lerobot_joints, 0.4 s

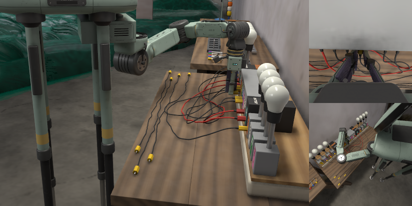R joints -43 100 75 117 -106 -99 -53, 625 -121 98, -1 0 -100, -39 -92 0, 14. Torso joints 592. Base. Camera -55 -1389 588, 25 90 -37, 97 -26 2
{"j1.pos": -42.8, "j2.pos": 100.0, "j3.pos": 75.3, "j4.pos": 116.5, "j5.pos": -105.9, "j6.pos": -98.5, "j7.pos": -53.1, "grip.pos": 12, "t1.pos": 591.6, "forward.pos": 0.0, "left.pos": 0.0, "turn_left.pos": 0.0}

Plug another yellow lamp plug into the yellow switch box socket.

{"j1.pos": -41.0, "j2.pos": 100.6, "j3.pos": 76.5, "j4.pos": 113.3, "j5.pos": -105.4, "j6.pos": -98.1, "j7.pos": -51.6, "grip.pos": 0, "t1.pos": 591.2, "forward.pos": -0.2, "left.pos": 0.1, "turn_left.pos": 0.0}
